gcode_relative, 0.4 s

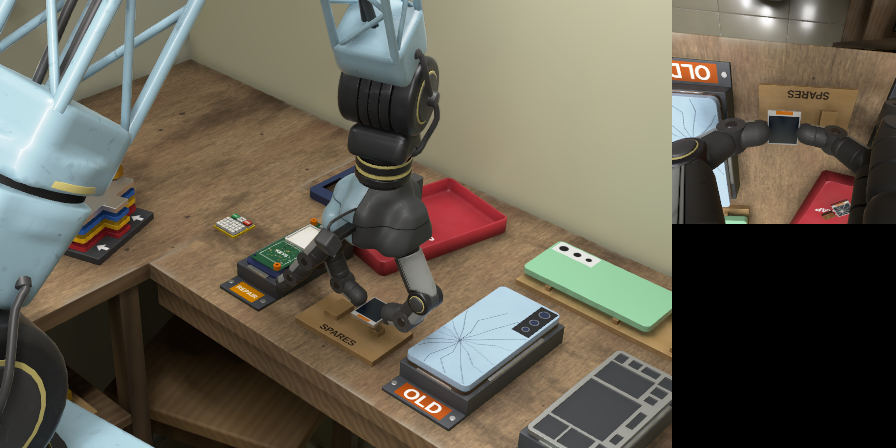R 605 -8 44, -1 2 -100, 12 99 2, 26, tips 0 -26 158, 30 111 168, 0 23 160, -30 111 168. Camera -268 -545 806, 70 47 -53, 57 -82 2

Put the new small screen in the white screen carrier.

G91 G1 X26.7 Y47.6 Z18.3 A0.0 B0.0 C-0.3 S11.1
